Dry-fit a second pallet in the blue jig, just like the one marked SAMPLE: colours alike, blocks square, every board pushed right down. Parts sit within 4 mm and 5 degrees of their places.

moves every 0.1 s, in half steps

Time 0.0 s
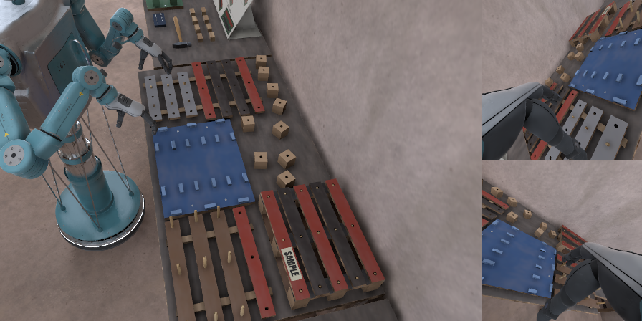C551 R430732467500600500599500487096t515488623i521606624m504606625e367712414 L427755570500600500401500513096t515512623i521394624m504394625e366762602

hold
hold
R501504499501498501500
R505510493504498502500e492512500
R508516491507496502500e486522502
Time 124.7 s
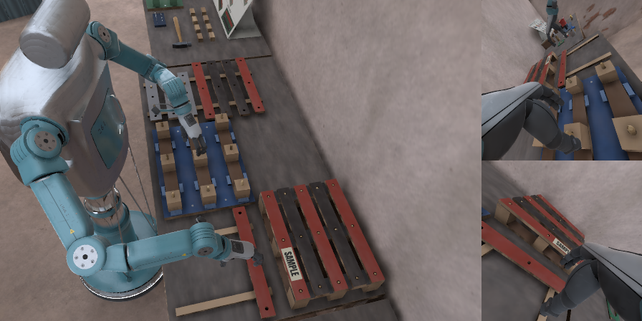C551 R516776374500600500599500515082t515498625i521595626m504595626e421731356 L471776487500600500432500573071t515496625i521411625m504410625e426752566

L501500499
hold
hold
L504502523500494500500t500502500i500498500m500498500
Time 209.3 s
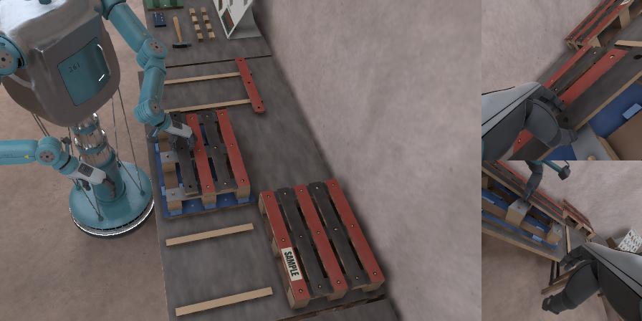C551 R398776435500600501598500482070t515504625i521589626m504589625e304714426 L462781488500600500403500475040t516483624i521429626m504429625e430728555

hold
L501500501
L501506501499502496500
L501510501499504496500e507502507
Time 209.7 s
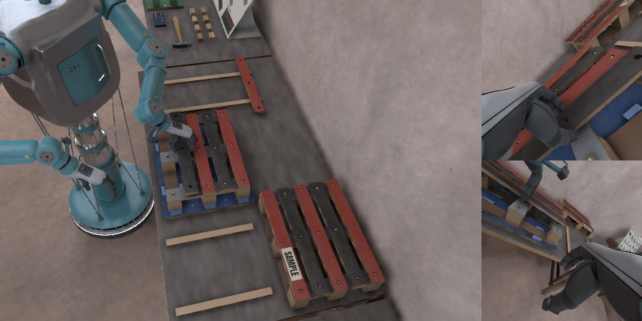C551 R398776435500600501598500482070t515504625i521589626m504589625e304714426 L462782489501600499403501476040t516483624i521429626m504429625e430728556

L500512500e505498506
L501510501499500499500e503498500
L500510500e500498500
L500512500e499498499
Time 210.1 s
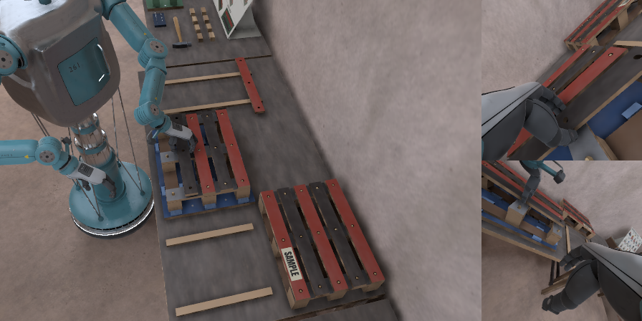C551 R398776435500600501598500482070t515504625i521589626m504589625e304714426 L462785489502600498403502477040t516483624i521429626m504429625e430728556

L500512500e499500499
L500510500e499500499
L500506500
hold
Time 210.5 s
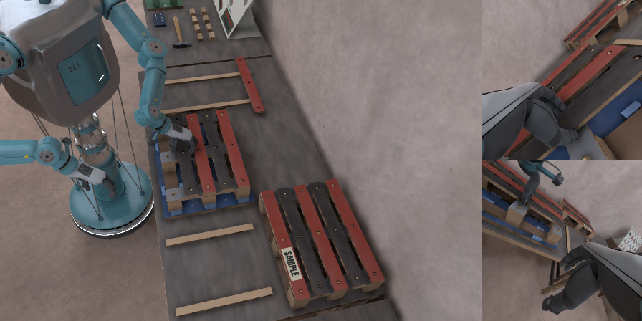C551 R398776435500600501598500482070t515504625i521589626m504589625e304714426 L462786488503600498403502477040t516484624i521429626m504429625e430728556

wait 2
Lt500492499i500506499m500503499
L500500500t500499500i500500501m500500501e506492500
Lt500501500i500499500m500499500e507488499
L501496501t500501500i500499500m500498500
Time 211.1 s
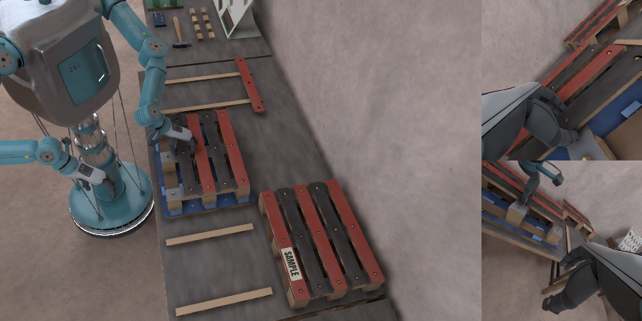C551 R398776435500600501598500482070t515504625i521589626m504589625e304714426 L462786489503600498403502477042t516485624i521428626m504428626e431727556

L501488501t500502499i500498499m500497499
L501478501t500502500i500497500m500497500
L502468506t500507500i500490500m500491500
L506464516t500511500i500486500m500486500
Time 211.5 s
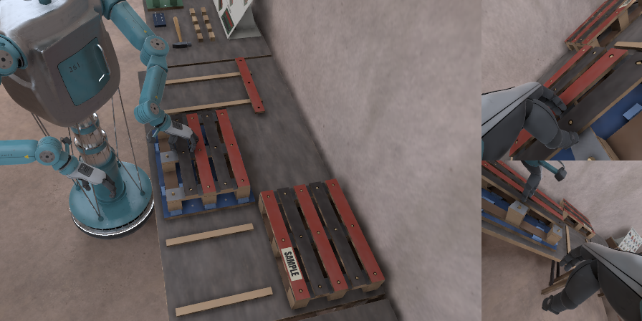C551 R398776435500600501598500482070t515504625i521589626m504589625e304714426 L463782489502600498403502477050t516488624i521423626m504423625e433725557

L522468542t500508500i500488499
L537476572501500501500t500503500
L547488592
L548498599
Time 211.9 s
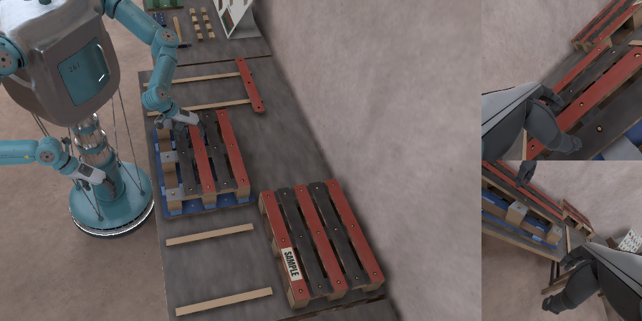C551 R398776435500600501598500482070t515504625i521589626m504589625e304714426 L469777502502600498403501477069t516496624i521411625m504412625e442725571

L549502601
L549504601e531496598
L551504602e526490595
L551504602501498501500e517490594
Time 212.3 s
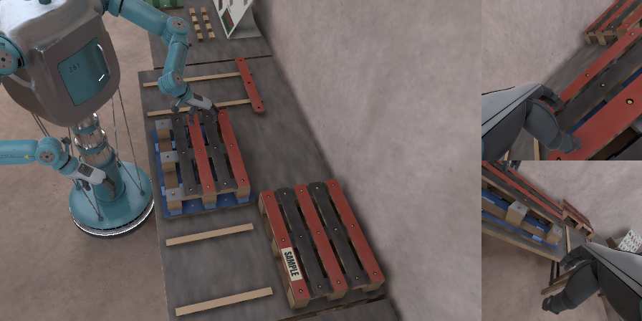C551 R398776435500600501598500482070t515504625i521589626m504589625e304714426 L480777524502600498403502477069t516495624i521411625m504412625e449725592

L549504601e510492593
L549504601e505490590
L551504599e499488589
L551506599e494486583
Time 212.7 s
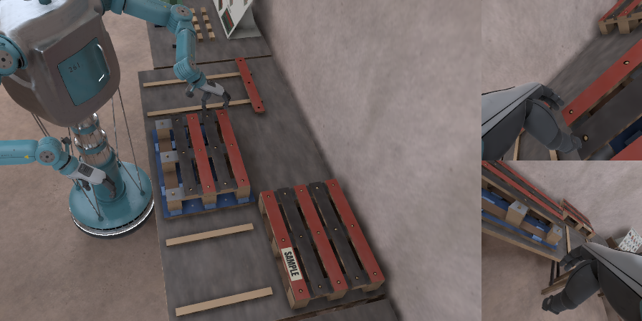C551 R398776435500600501598500482070t515504625i521589626m504589625e304714426 L491778545501600499403501476069t516495624i521411625m504412625e450723611

L549512601501500501500e490486579
L549516601e486486574
L549518601
L551520599
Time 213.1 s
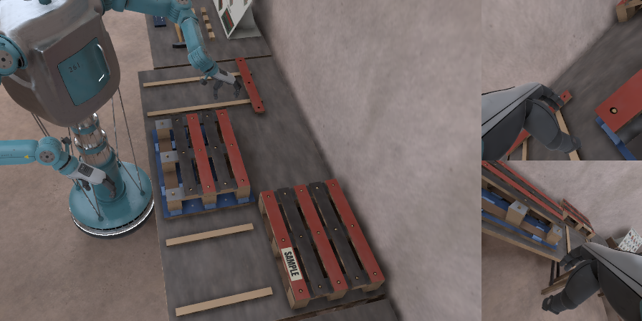C551 R398776435500600501598500482070t515504625i521589626m504589625e304714426 L502781566500600499403500476069t516495624i521411625m504412625e448720627

L548524599
L548526599
L550524598
L550524598e487490530
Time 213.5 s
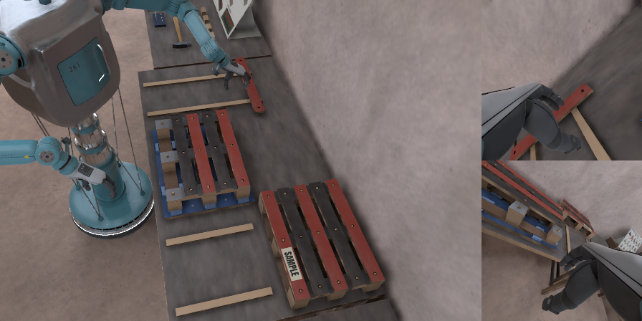C551 R398776435500600501598500482070t515504625i521589626m504589625e304714426 L512787587500600499403500476069t516495624i521411625m504412625e444719637

L548524599e492488524
L548526599501500501500
L547528595
L543530588
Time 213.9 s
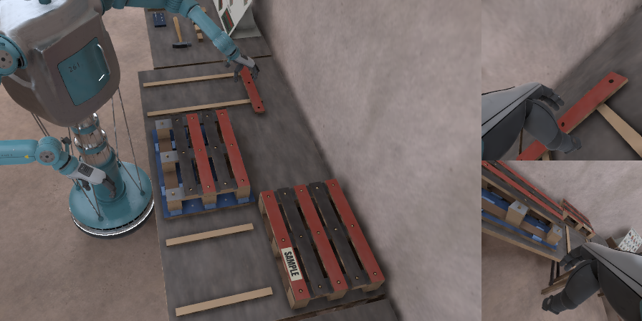C551 R398776435500600501598500482070t515504625i521589626m504589625e304714426 L522792607499600500403499476069t516495624i521411625m504412625e442718640

L532532566
L520532538
L508520515
L501508504501498499500
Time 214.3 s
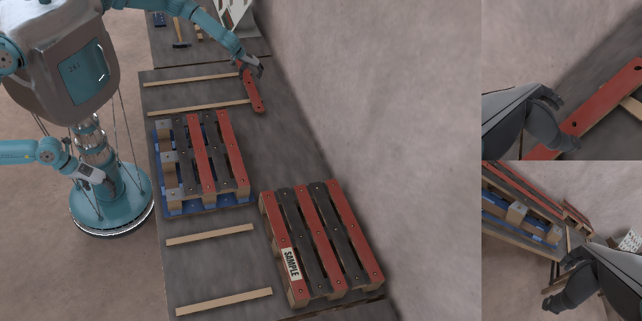C551 R398776435500600501598500482070t515504625i521589626m504589625e304714426 L527798617499600500403499476069t516495624i521411625m504412625e442720638

hold
hold
L500528497t500496500i500504500m500503500
L500550497t500490500i500510500m500508500
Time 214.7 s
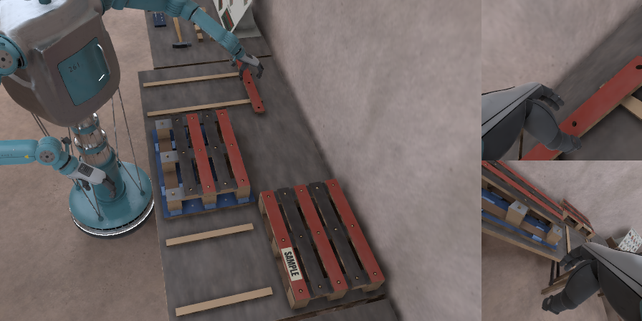C551 R398776435500600501598500482070t515504625i521589626m504589625e304714426 L527800617500600500403500476068t516495624i521412625m504412625e442721637

L499546499t500487500i500513500m500512500
L500524500t500488500i500512500m500512500
L500508500499500499500t500490500i500510500m500511500
L500502500t500503500i500504500m500505500
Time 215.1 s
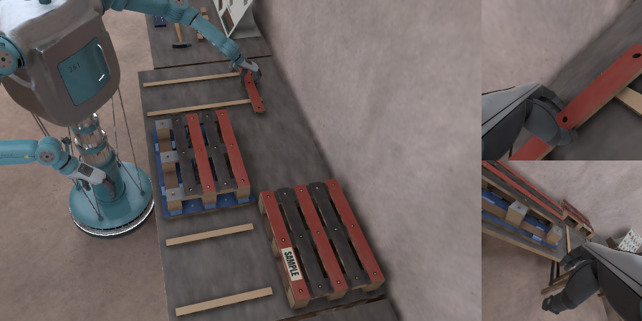C551 R398776435500600501598500482070t515504625i521589626m504589625e304714426 L527806617500600500403500476043t516483624i521425625m504425625e442725634

Lt500498500m500501500
Lt501485497i500507498m500503498
Lt502473494i500513497m500506498
Lt502472493i499515496m500507497
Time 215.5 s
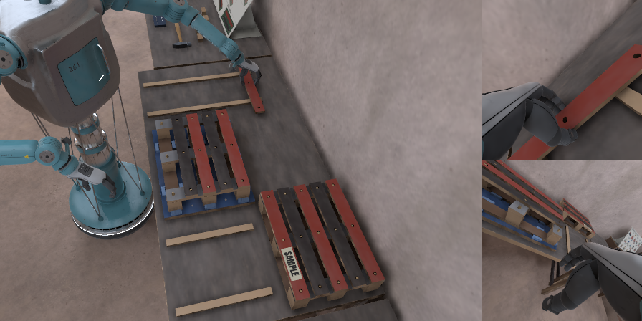C551 R398776435500600501598500482070t515504625i521589626m504589625e304714426 L527806617500600500403500476040t516481624i521427625m504426625e442725634

Lt502472493i499518496m500510498
L500498500t502473493
hold
L500498500t502474493i500517496
L500492500t502476494i500515496m501509497
L500474497t501478495i500514497m501508498
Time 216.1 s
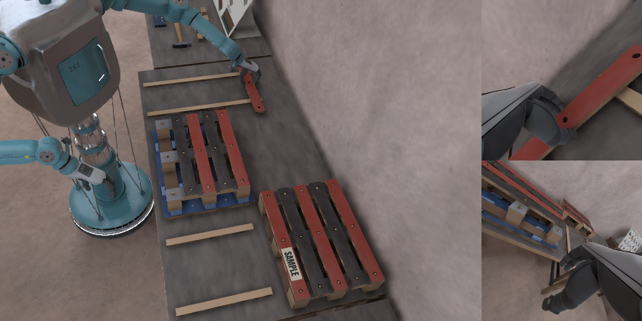C551 R398776435500600501598500482070t515504625i521589626m504589625e304714426 L527806617500600500403500476039t516481624i521427625m504427625e442725635

L498454489t501479495
L491442463i499513498
L481438434t501480496m500507498e508470512
L474444411t501481496
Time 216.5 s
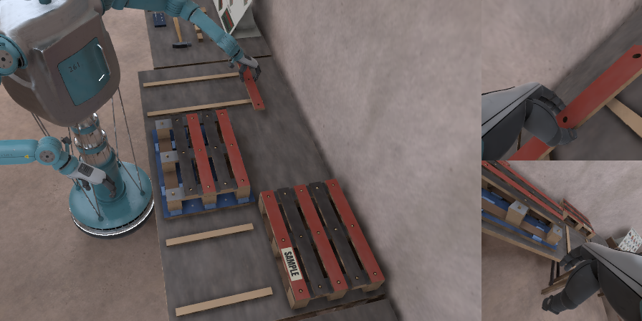C551 R398776435500600501598500482070t515504625i521589626m504589625e304714426 L525795609500600500403500476040t515481624i521427626m504427626e442720638

L468452400i500512497
L465458395t501482496
L464460396t501483497
L461464396
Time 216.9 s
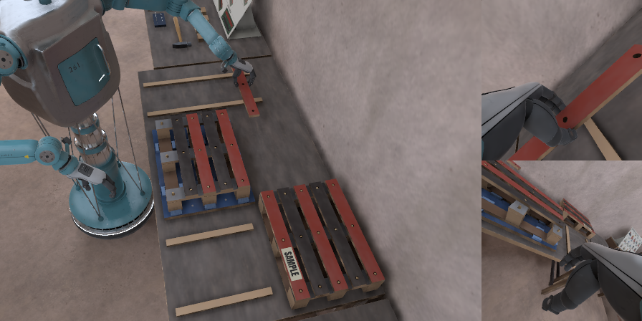C551 R398776435500600501598500482070t515504625i521589626m504589625e304714426 L519787591501600500403501476040t515482624i521427625m504427626e445718634

L459464397t501481496e521498454
L456466397t501480496e521498449
L454472397e519502443
L449480395e518508436
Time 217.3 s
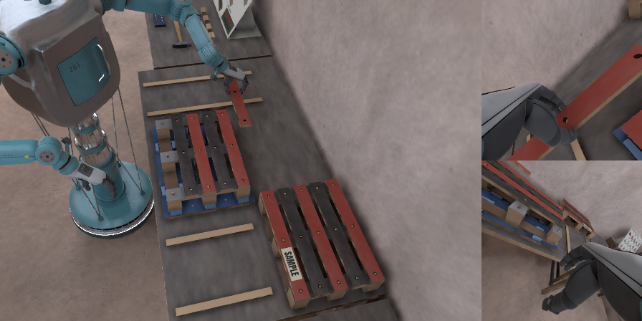C551 R398776435500600501598500482070t515504625i521589626m504589625e304714426 L510780569501600500403501476040t515482624i521428625m504427625e449719624

L448484396t502479496e515508430
L445490399e511512426
L442494399e507512421
L439498399e502512418
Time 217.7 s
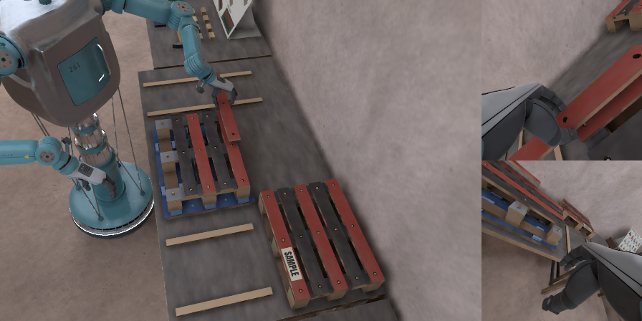C551 R398776435500600501598500482070t515504625i521589626m504589625e304714426 L497777545500600500403500476040t516482624i521427625m504427625e451721609

L438498400e496512415
L435498403e492512413
L435498406e488510411
L432496405e483508411
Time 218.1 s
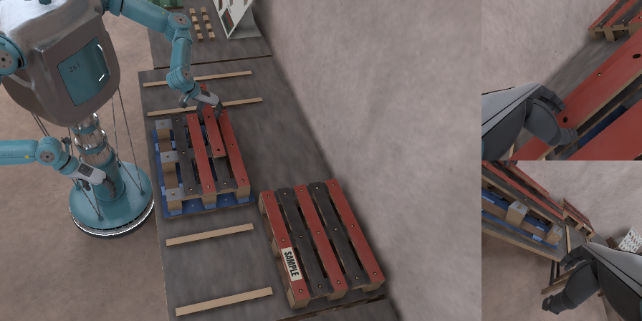C551 R398776435500600501598500482070t515504625i521589626m504589625e304714426 L485777527500600500403500476040t516482624i521427625m504427625e449723591

L429498408e475506412
L426498411e468506410
L424498412e463504410
L422498412e456502411
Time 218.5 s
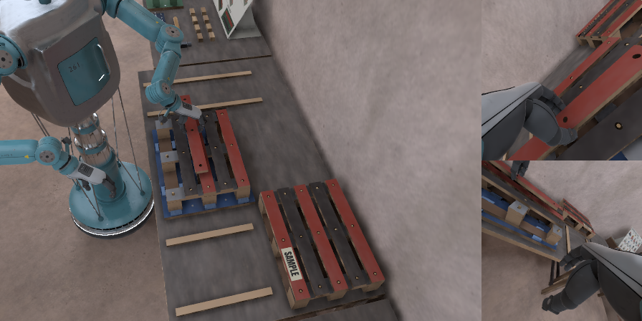C551 R398776435500600501598500482070t515504625i521589626m504589625e304714426 L467776505500600500403500476040t516482624i521427625m504427625e443724572

L423498413e454490412
L423504419e454474415
L428512428t501481496e451474423
L449520449e456490445
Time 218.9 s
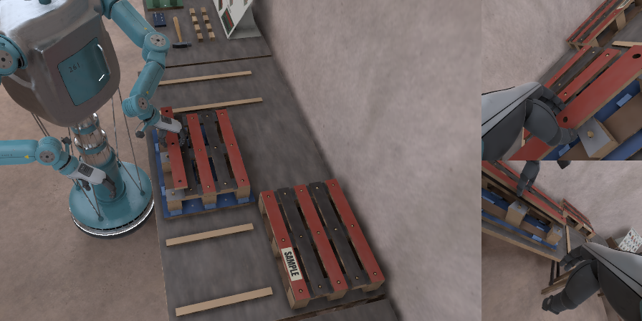C551 R398776435500600501598500482070t515504625i521589626m504589625e304714426 L451777488500600500403500476040t516482624i521427625m504427625e432721555

L469526471
L488520489
L497510497
hold
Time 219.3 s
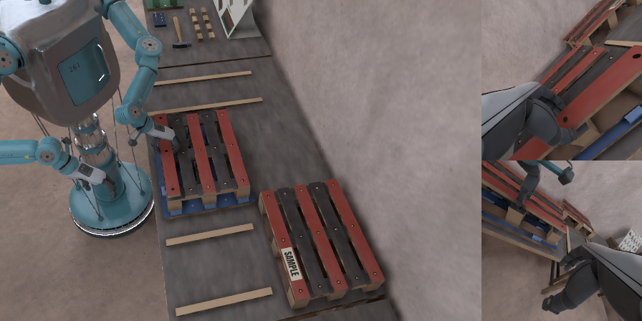C551 R398776435500600501598500482070t515504625i521589626m504589625e304714426 L447781484500600500403500476040t516482624i521427625m504427625e428722550

hold
hold
L501502501
L500506500500502500500
L499510501
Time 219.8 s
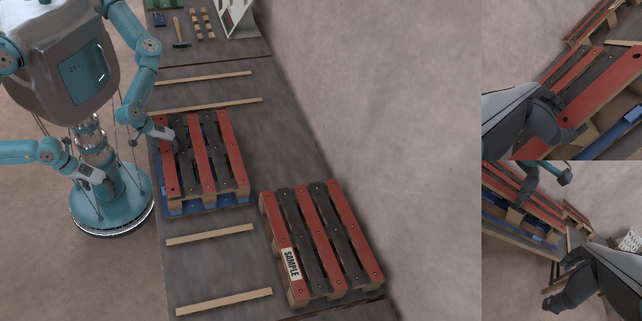C551 R398776435500600501598500482070t515504625i521589626m504589625e304714426 L447782484500600500403500476040t516482624i521427625m504427625e428722551

L499510501
L501510501
L500510500
L500512500
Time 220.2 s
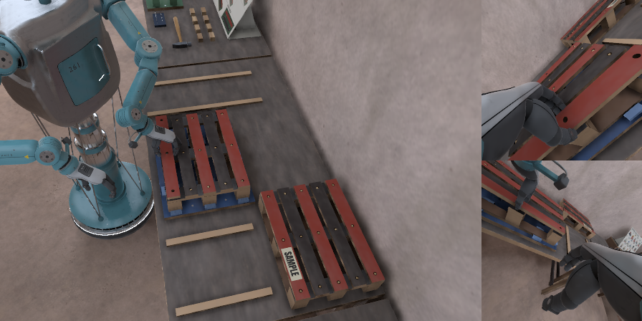C551 R398776435500600501598500482070t515504625i521589626m504589625e304714426 L447785485500600500403500477040t516482624i521427625m504427625e427723551

L500512500
L500510500
L500506500
hold
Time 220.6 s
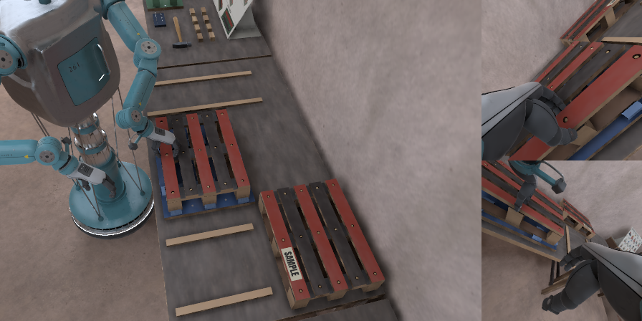C551 R398776435500600501598500482070t515504625i521589626m504589625e304714426 L447786484500600500403500477040t516482624i521427625m504427625e426724550

hold
Lt500485497i500509498m500505498
L501500501t500495499i500503499m500502499
Lt500501500i500499500m500499500
L501496501t500501500i500498500m500498500
L500488500t500501500i500498500m500497500
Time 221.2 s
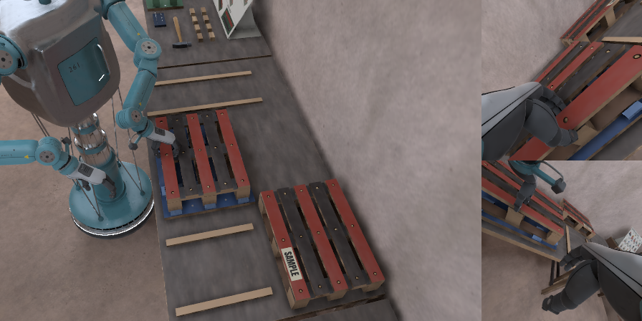C551 R398776435500600501598500482070t515504625i521589626m504589625e304714426 L447786484500600500403500477042t516484624i521426625m504427625e427724551

L501478501t500501500i500497500m500497500
L505466506499502501500t500505500i500494500m500494500
L513458515499504501500t500509500i500489500m500489500
L532458539500512500500t500510500i500489500m500488500
